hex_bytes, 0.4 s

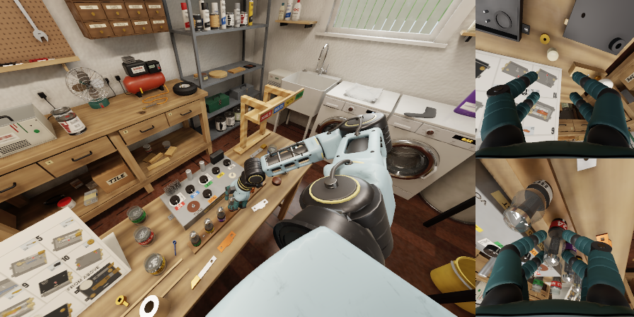R -22 600 352, -35 94 4, 35 17 -92, 21, tips 19 -19 131, 19 19 131, -19 19 131, -19 -19 131. L -594 548 -176, -32 95 5, -42 -9 -90, 50, tips 19 33 131, 19 -33 131, -19 -33 131, -19 33 131. Base. Camera 679, 0 70 71, 100 0 0

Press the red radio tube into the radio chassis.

800800800800800800FFB80081F8028007D48028007DE80280081F8028008008008008008008D2800800800800800800800800800800800800800800800
